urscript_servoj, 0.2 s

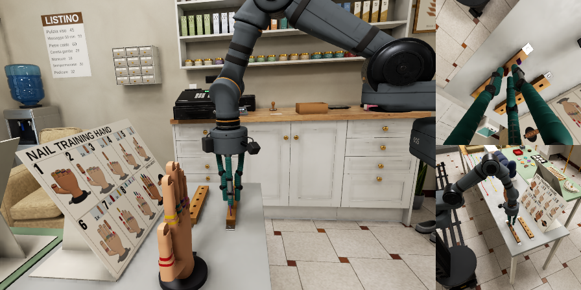R joints 6 0 47 111 -7 27 -22, 567 -52 812, -1 0 -100, -16 99 0, 23. Torso joints 760. Base. Camera 409 575 1127, 28 -93 -24, -96 -28 -4
servoj([0.1032, -0.0010, 0.8119, 1.9343, -0.1143, 0.4653, -0.3805])
rq_move(208)
set_torso([0.760])
set_base([0.000, 0.000, 0.0000])

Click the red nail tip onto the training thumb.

servoj([0.1028, -0.0004, 0.8220, 1.9312, -0.1121, 0.4575, -0.3789])
rq_move(254)
set_base([0.000, 0.000, 0.0002])
